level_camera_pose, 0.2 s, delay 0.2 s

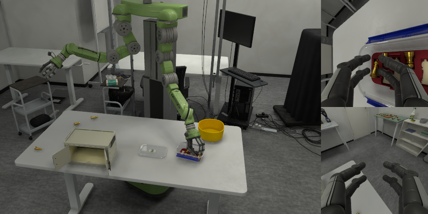R -804 727 1884, -64 54 -55, -65 0 76, 40, tips 18 -28 147, 18 28 146, -18 28 147, -18 -28 146. L 229 1087 1465, 24 79 -57, -79 50 35, 18, tips 18 17 147, 18 -17 147, -18 -18 147, -18 18 147. Base. Camera 1130, 0 46 89, 100 0 0
R299682721436554445435500576040t500500500i500500500m500500500r500500500 L557772616524579443421550535018t500500500i500500500m500500500r500500500 B500500500

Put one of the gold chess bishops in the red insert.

L558772616524579443421550535018i500499500m500499500
